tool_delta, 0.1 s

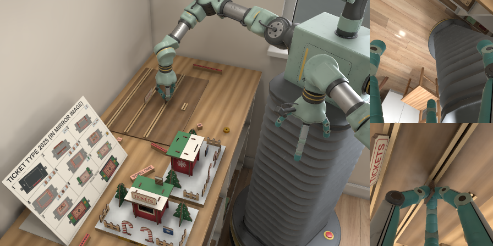R -79 1005 1290, 1 100 0, 95 -1 -33, 1, tips 0 -10 146, 5 4 146, -6 4 146. L 347 736 752, 0 100 0, -65 0 76, 142, tips 0 82 147, 71 -41 147, -71 -41 147. Base. Camera 1053, 0 67 74, 100 0 0

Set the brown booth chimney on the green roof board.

R500500500500500500544t500534474i464478460m538477459 L500500500 B500500500
